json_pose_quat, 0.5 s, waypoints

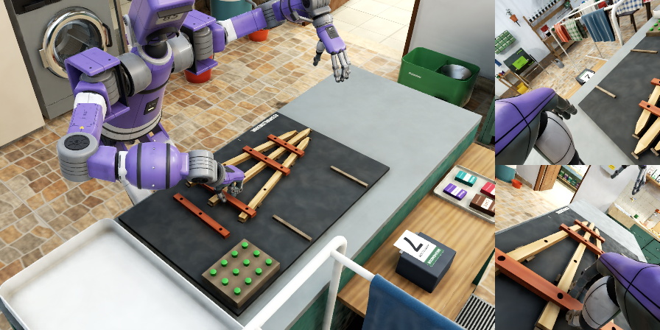R 497 -97 38, -2 3 -100, -1 100 3, 15, tips 15 31 124, 24 61 125, 7 61 125, -10 42 56. L 472 387 229, 0 0 -100, -97 25 0, 96, tips 15 12 123, 21 -106 124, 4 -106 125, -13 -107 122. Base. Camera 1214 -783 1007, -52 55 -65, 73 68 0
{"right": {"position": [0.497, -0.097, 0.038], "rotation": [0.011, 0.005, -1.000, -0.016], "gripper": 0.015, "thumb": [0.015, 0.031, 0.124], "index": [0.024, 0.061, 0.125], "middle": [0.007, 0.061, 0.125], "ring": [-0.010, 0.042, 0.056]}, "left": {"position": [0.472, 0.387, 0.229], "rotation": [0.000, 0.613, -0.790, 0.000], "gripper": 0.096, "thumb": [0.015, 0.012, 0.123], "index": [0.021, -0.106, 0.124], "middle": [0.004, -0.106, 0.125], "ring": [-0.013, -0.107, 0.122]}, "base": [0.000, 0.000, 0.000]}

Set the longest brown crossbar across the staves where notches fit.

{"right": {"position": [0.497, -0.097, 0.043], "gripper": 0.023, "thumb": [0.015, 0.027, 0.124], "index": [0.024, 0.064, 0.125], "middle": [0.007, 0.065, 0.125]}}
